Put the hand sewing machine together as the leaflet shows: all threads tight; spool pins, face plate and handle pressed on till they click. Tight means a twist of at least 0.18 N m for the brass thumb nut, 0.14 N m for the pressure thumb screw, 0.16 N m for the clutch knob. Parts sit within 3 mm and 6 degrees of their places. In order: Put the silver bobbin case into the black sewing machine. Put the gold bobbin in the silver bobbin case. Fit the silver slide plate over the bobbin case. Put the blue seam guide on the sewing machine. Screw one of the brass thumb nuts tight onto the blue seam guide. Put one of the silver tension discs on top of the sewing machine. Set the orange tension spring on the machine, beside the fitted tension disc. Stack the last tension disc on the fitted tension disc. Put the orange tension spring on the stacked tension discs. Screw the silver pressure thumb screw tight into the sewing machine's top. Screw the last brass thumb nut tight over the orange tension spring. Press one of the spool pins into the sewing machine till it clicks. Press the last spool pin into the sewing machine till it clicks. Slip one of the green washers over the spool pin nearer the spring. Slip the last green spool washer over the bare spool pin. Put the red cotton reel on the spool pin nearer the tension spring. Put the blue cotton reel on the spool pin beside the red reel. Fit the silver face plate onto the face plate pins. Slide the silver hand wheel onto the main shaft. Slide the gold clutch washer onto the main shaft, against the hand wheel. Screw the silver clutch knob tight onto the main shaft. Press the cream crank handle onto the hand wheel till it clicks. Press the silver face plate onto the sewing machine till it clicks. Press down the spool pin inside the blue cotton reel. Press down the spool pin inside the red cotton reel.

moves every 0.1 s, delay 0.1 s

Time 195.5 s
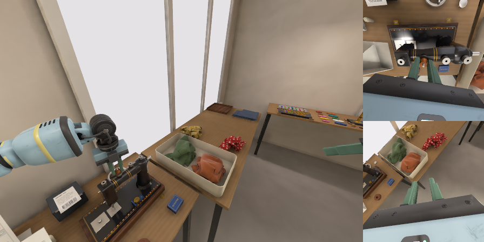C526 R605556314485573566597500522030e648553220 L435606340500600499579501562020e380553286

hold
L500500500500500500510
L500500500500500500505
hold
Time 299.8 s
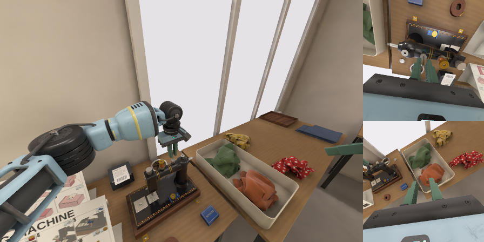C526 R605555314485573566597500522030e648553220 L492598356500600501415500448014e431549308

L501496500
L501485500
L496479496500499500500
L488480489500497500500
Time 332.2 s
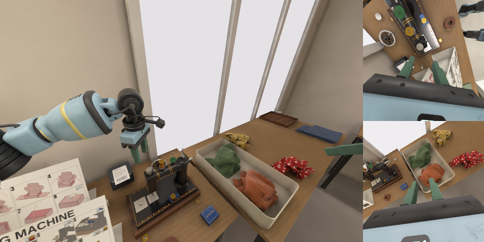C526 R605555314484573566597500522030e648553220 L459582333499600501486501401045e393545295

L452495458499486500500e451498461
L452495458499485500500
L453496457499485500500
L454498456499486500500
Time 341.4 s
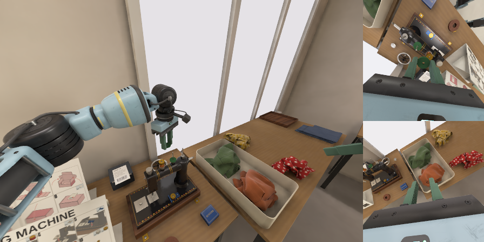C526 R605555314485573566598500522030e648553220 L492584356499600500442499418030e433542308

L536522524501511499500
L523521514500508499500
L512516507500505499500
L504510504
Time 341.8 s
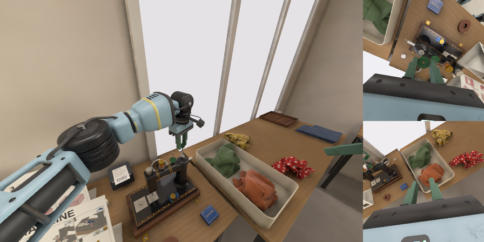C526 R605555314485573566597500522030e647553220 L504592363499600500432500427030e450545308

hold
hold
hold
L500502500500501500500
L500504501
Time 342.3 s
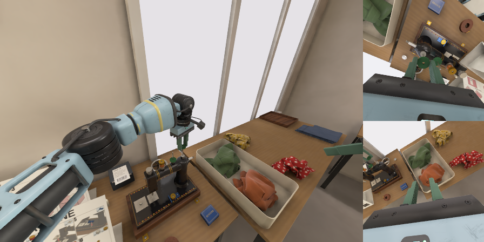C526 R605555314485573566597500522030e648553220 L504593364500600501432500427030e451546308

L500506501
L500508500
L500515500
L500523500
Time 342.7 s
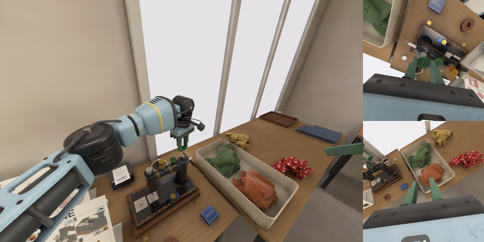C526 R605555314485573566597500522030e648553220 L504596364500600501431500427030e451548308

L500526500
L499522500
L500513500
L500504500
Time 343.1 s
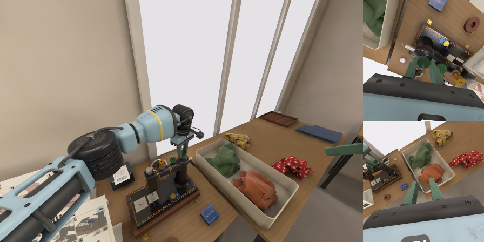C526 R605555314485573566597500522030e648553220 L504606364500600501431500427030e450553308

hold
hold
L500501500500500501510
L500501500500500501507
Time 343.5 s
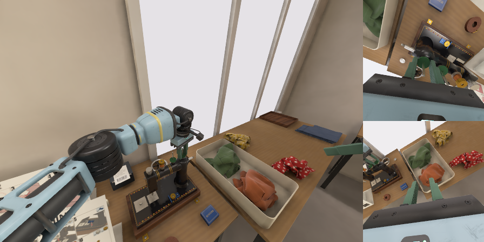C526 R605555314485573566597500522030e648553220 L504606364499600501431500427039e451553308

hold
hold
L500498500
L500489500
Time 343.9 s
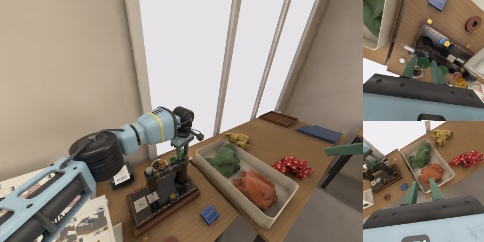C526 R605555314485573566597500522030e648553220 L504606364499600501431500427037e451553308

L500479500
L500473500
L500473499500499499500
L497474497500498500500
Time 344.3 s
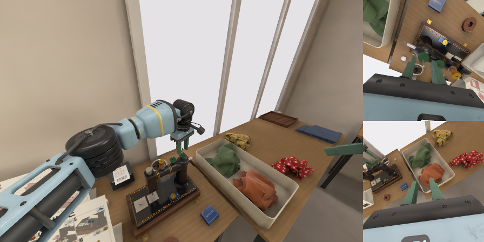C526 R605555314485573566597500522030e648553220 L504596364499600501432500427037e451547308

L491475493500496500500
L480478484500493500500
L469482475500490500500
L460485467500489500500
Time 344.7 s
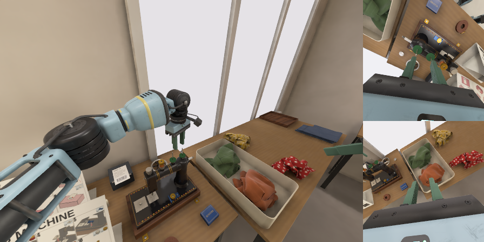C526 R605555314485573566597500522030e647553220 L496586357499600501439500420037e436543308

L455487462500487499500
L453489459499486499500
L452491458499486500500
L452493458499486500500
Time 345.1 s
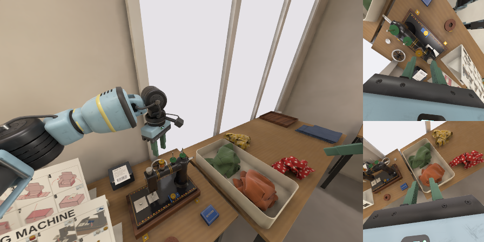C526 R605555314484573566597500522030e648553220 L475581340500600502457502410037e408542303

L452494458499487500500
L452495457499487500500
L452496458499487500500e451499465
L452497457498486500500e453499460
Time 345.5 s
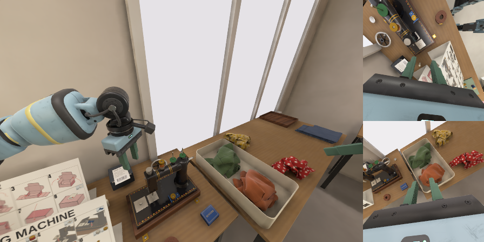C526 R605555314485573566597500522030e648553220 L457579324500600502473502404037e391542293

L452498457498486500500
L453498457499487500500
L452501457499487500500
L452501458499487500500
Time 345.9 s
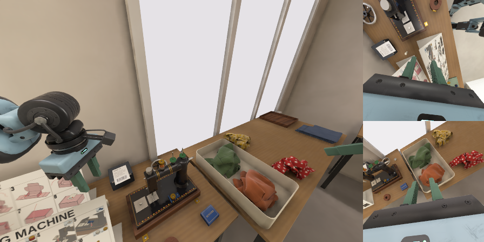C526 R605555314485573566597500522030e648553220 L433578303500600501496501400037e366544267

L452502457499487500500
L452504458500487500500
L452505458500488500500
L452506458499488500500
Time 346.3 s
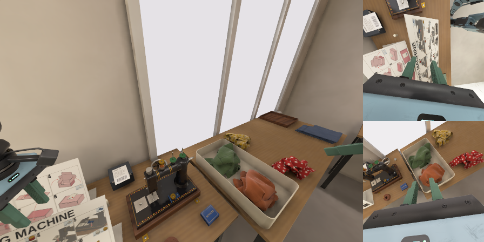C526 R605555314484573566597500522030e648553220 L411580284500600502515502401037e355549235

L452508459499487500500e500517422
L452510459499487500500e509513420
L452512460499488500500e519499418
L451513460500487501500e529482419
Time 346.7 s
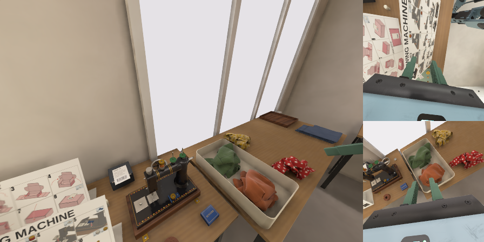C526 R605555314485573566597500522030e648553219 L390584266501600501534500406037e359553199

L452514462500487501500e533480430
L450516463500487501500
L450520464499488501500
L450522465500487501500
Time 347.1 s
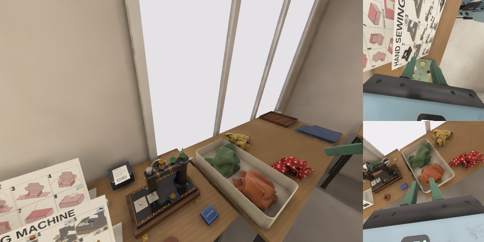C526 R605555314485573566597500522030e647553220 L368592250500600500552500414037e373548174

L451523467500487501500e520508477
L451525469500487500500e514510486
L451528471500487500500e508508492
L451530472500486501500e503508496
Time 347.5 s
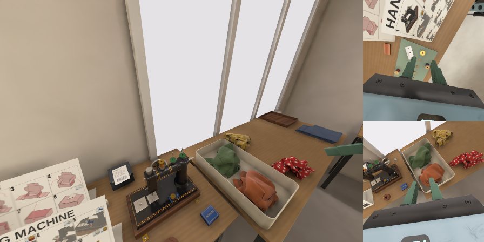C526 R605555314485573566597500522030e647553219 L349601237501600501566500425037e379550166

L451531473500486501500e498509501
L451532475500487500500e494511507
L452533478500487500500e490512511
L452535479500486501500e486513515
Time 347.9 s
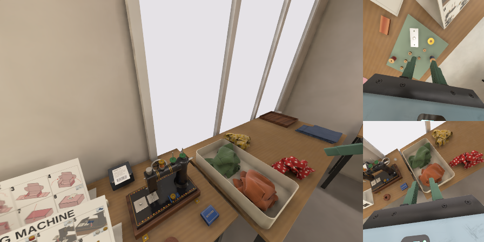C526 R605555314485573566597500522030e648553220 L325616224501600501581500442037e378555168

L451536480500486501500e483515520
L452536482499486500500e481517525
L453536484500487500500e479518531
L460532487500489501500e481516530
